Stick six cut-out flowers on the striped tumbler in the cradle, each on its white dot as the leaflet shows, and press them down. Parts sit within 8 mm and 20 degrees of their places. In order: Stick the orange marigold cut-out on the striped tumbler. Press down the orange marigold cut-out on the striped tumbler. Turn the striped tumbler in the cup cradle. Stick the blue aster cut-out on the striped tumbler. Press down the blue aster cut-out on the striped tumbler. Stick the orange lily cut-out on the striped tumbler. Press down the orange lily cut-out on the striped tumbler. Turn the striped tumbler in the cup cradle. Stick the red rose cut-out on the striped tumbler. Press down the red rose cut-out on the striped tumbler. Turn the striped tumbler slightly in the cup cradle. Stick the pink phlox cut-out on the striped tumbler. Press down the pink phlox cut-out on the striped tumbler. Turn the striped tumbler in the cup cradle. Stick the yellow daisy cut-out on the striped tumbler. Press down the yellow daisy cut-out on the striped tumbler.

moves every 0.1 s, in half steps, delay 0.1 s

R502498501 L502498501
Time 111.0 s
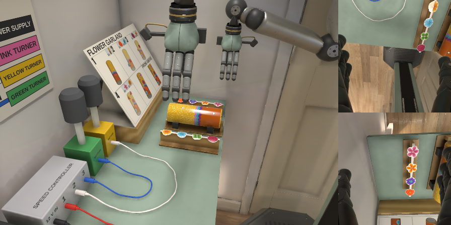C531 R559588486500600500479500402126t500425645i523574647m500574647r477574647e642558460 L505559388500600499520501598126t500576645i523426647m500426647r477426647e532458326

B501503500
B504510499
B507520498
B511531497
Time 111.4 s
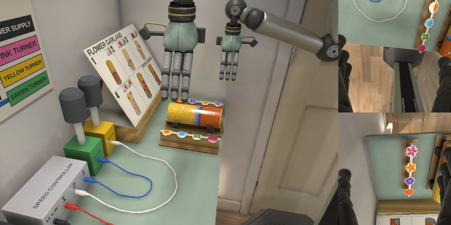C531 R558588484500600500479499402126t500425645i523574647m500574647r477574647e641558459 L504559386500600499521501598126t500576645i523426647m500426647r477426647e531458324

R497498489 B514540497
B517548496
B519553495
B521559495
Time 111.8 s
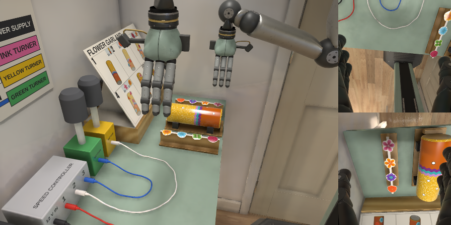C531 R549588468500600500478500402126t500425645i523574647m500574647r477574647e633558444 L493559370500600499521501598126t500576645i523426647m500426647r477426647e521459311

L504498501 B522562495
B522561494
B522562494
B521561495
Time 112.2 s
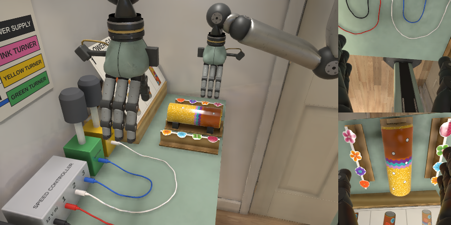C531 R535588445500600500476500403126t500425645i523574647m500574647r477574647e619558421 L478559349500600499523501597126t500576645i523426647m500426647r477426647e505459289

B520556496
B518551496
B516545496
B513538496
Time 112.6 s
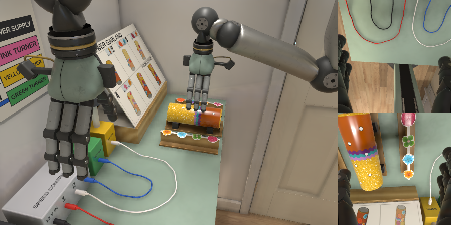C531 R522588424500600500475500403126t500425645i523574647m500574647r477574647e606558399 L464559329500600500524500597126t500576645i523426647m500426647r477426647e490459269

B510528497
B506518498
hold
hold
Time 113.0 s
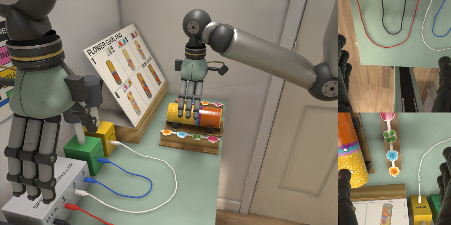C531 R516588416500600500474500403126t500425645i523574647m500574647r477574647e599558387 L457559320500600500525500597126t500576645i523426647m500426647r477426647e481458259

hold
hold
hold
hold
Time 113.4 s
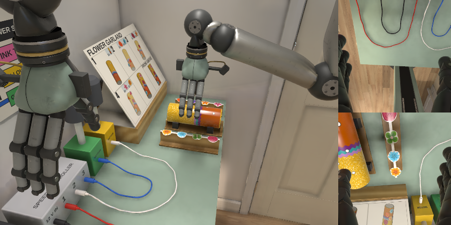C531 R517588417500600500474500403126t500425645i523574647m500574647r477574647e599558387 L458559322500600499525501597126t500576645i523426647m500426647r477426647e481458258

hold
hold
R504498501
hold
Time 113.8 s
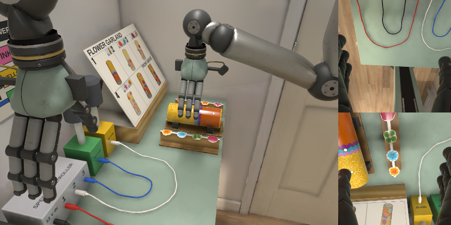C531 R517588416500600500474500403126t500425645i523574647m500574647r477574647e598558387 L458559321500600499525501597126t500576645i523426647m500426647r477426647e481459258

hold
R498498499
R492496500504496501500
R482490499507492504500
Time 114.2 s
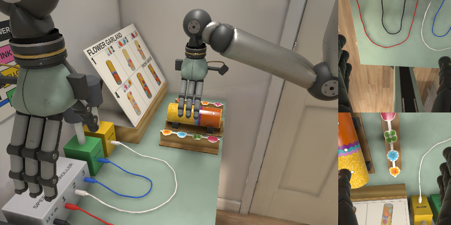C531 R516588416500600500475500403126t500425645i523574647m500574647r477574647e598558387 L458559321500600499525501597126t500576645i523426647m500426647r477426647e481459258

R473486499509490506500
R463482500511486507500
R454478500514482508500
R447474496518480511500
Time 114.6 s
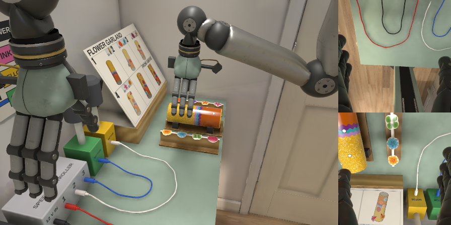C531 R509585417495600508484507402126t500425645i523574647m500574647r477574647e596558391 L458559321500600499525501597126t500576645i523426647m500426647r477426647e481459258

R444472493522476512500
R438470492524472513500e468490564
R439472490526470511500
R441474488528468512500
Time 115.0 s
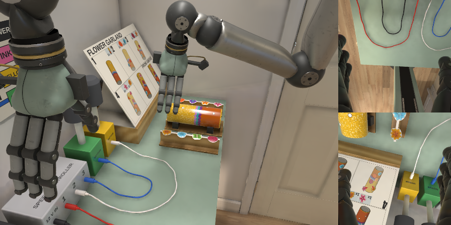C531 R495579416484596523501523403126t500425645i523574647m500574647r477574647e590556403 L458559321500600499525501597126t500576645i523426647m500426647r477426647e481459258

R445476489530466512500
R449482490530464510500
R456490492531464506500
R464498496534462505500
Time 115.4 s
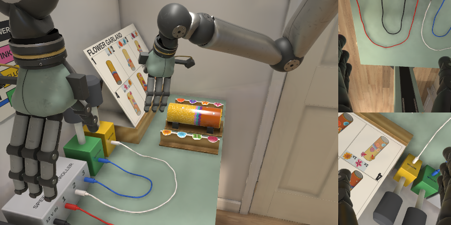C531 R483575414470587539523546414126t500425645i523574647m500574647r477574647e583551419 L458559321500600499525501597126t500576645i523426647m500426647r477426647e481459258

R467504501534456503500
R469506506535450499500
R469508506535442495500
R468510502534432490500
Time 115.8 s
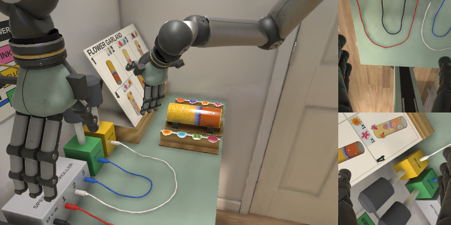C531 R475576415454574548548567443126t500425645i523574647m500574647r477574647e575540436 L458559321500600499525501597126t500576645i523426647m500426647r477426647e481459258

R470512496535422485500
R476514496535416478500e473422561
R488518499534416474500e485428550
R503522503531420471500e484428543
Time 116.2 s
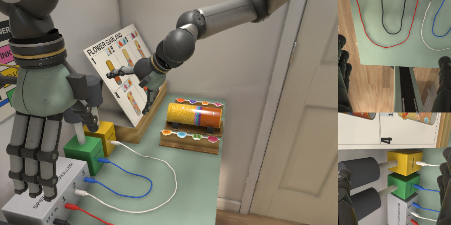C531 R468579415439570536575566499126t500425645i523574647m500574647r477574647e568523452 L458559321500600499525501597126t500576645i523426647m500426647r477426647e481458258

R519524515530424467500e485426541
R534528528529428462500e490426539
R547528540527434462500e497428534
R559526551522442463500e504432530
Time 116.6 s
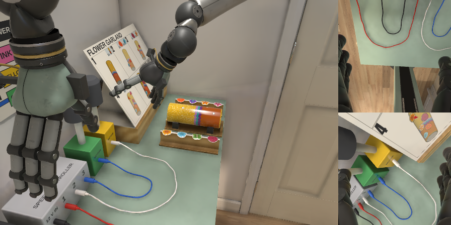C531 R473585419443580519574540554126t500425645i523574647m500574647r477574647e566507461 L458559321500600499525501597126t500576645i523426647m500426647r477426647e481459258

R569522560519448462500e507434527
R575518561512454462500e512440524
R581514561508460461500e515448521
R585508560506464462500e516452517
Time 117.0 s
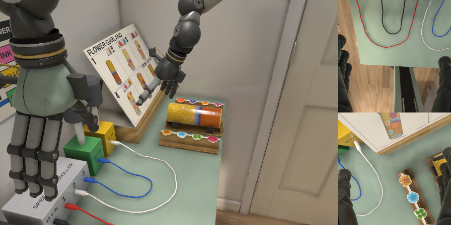C531 R489591432461592511554513583126t500425645i523574647m500574647r477574647e569493467 L458559322500600499525501597126t500576645i523426647m500426647r477426647e481458258

R581502553503470468500e517454515
R579500546500476469500e517462513
R575496539499480473500e512470507
R568494533496482476500e516472509
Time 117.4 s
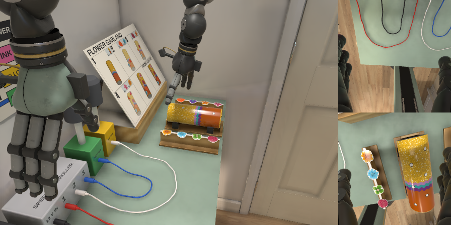C531 R507592443483598506537501593126t500425645i523574647m500574647r477574647e574483471 L458559322500600499525501597126t500576645i523426647m500426647r477426647e481458258

R559494526495486480500e513478506
R551494520496490482500e509482505
R542494513495492486500e502490501
R531494508497494489500
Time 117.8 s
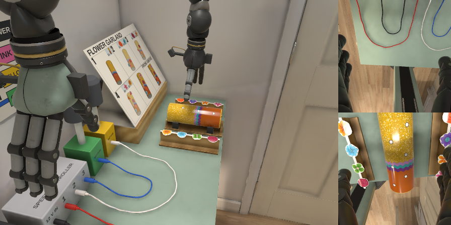C531 R519591449496600502527499596126t500425645i523574647m500574647r477574647e579478473 L458559322500600499525501597126t500576645i523426647m500426647r477426647e481458258

R519494505498496493500
R508496500
hold
hold
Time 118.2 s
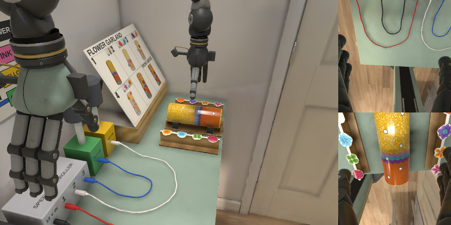C531 R523590450500600500525500597126t500425645i523574647m500574647r477574647e580477473 L458559322500600499525501597126t500576645i523426647m500426647r477426647e481458258

hold
R503498497
R503496495
hold
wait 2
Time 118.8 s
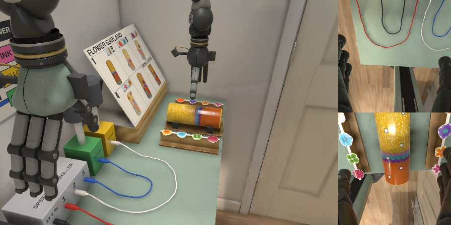C531 R523590450500600500525500597126t500425645i523574647m500574647r477574647e580477473 L458559322500600499525501597126t500576645i523426647m500426647r477426647e481458258

Ri500502499r500502499
Ri500510496r500510496
Ri500517491r500517491
Ri500516492r500516492
Ri500516490r500516490
Ri500513491r500513491
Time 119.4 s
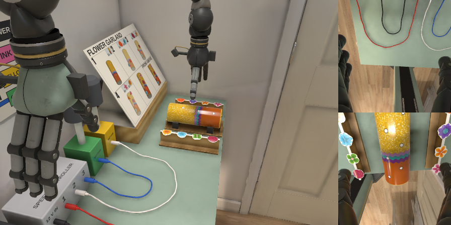C531 R523590450500600500525500597126t500425645i523588640m500574647r477588640e580477473 L458559322500600499525501597126t500576645i523426647m500426647r477426647e481458258

Ri500510492r500510492
Ri500504496r500504496
Ri500503497r500503497
R501512498t500504500i500502498m500497500r500502498
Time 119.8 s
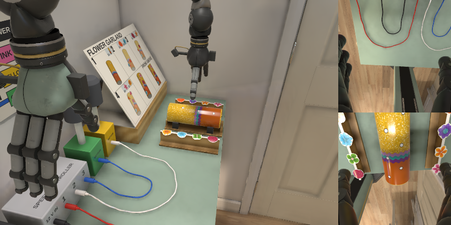C531 R523590450500600500525500597126t500424645i523601631m500574647r477601631e580477473 L458559322500600499525501597126t500576645i523426647m500426647r477426647e481458258

R500538500t500507500m500493500
R499558502t500510500m500490500
R499564502t500510500m500490500
R500560500t500509500m500490500
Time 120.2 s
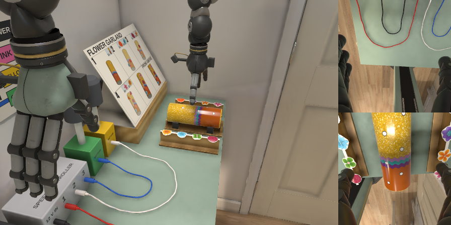C531 R523598450500600500525500597118t500431645i523602629m500567647r477602629e577480472 L458559322500600499525501597126t500576645i523426647m500426647r477426647e481458258

R504556501496500501500t500508500m500496500
R504550501493498502500t500506499m500496499
R504546501491500504500t500502500m500500499
R502538499491500504500t500498500i500499501m500493500r500499501
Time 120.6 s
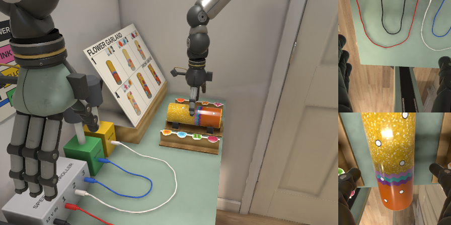C531 R523611451500600497524503597100t500441646i523602629m500558647r477602629e573486470 L458559322500600499525501597126t500576645i523426647m500426647r477426647e481458258

R502528499493500504500i500501500m500499500r500501500
R501518498495500503500t500501499m500498500
R501508498496500501500t500502500m500498501
R501502498t500506500i500498502m500491500r500498502
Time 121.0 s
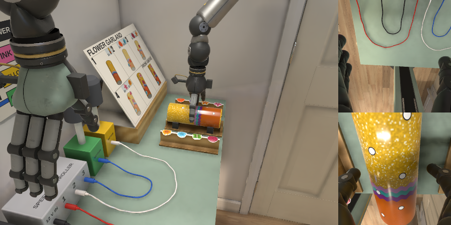C531 R523618451498600491524509597098t500439645i523603629m500555647r477603629e573489470 L458559322500600499525501597126t500576645i523426647m500426647r477426647e481458258

Rt500503500i500500499m500497500r500500499
Rt500505500m500496500
Rt500507500m500495500
Rt500510500m500491496
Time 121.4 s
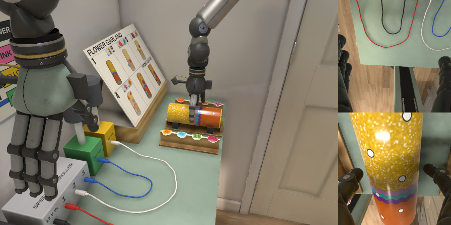C531 R523618451498599490524510596088t500444645i523600632m500550647r477600632e573490469 L458559322500600499525501597126t500576645i523426647m500426647r477426647e481458258

Rt500510498m500489492
Rt500509495m500496496
Rt500504496m500499500
Rt500499501i500503497m500494501r500503497
